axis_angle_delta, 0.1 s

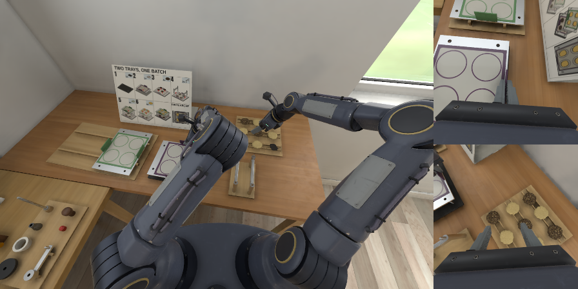R 582 -202 134, 31 39 -87, 78 -63 0, 65. L 547 134 70, 12 53 -84, 98 -22 0, 3. Base. Camera 48 -3 718, 60 -1 -80, -1 -100 0

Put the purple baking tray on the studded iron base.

right position: 0.0 0.0 0.0; rotation: -1.00 -0.08 0.05 0.1
left position: 0.0 -0.1 -0.4; rotation: 0.60 0.59 0.54 0.9; gripper: 0.0
base: 0.0 0.0 0.0
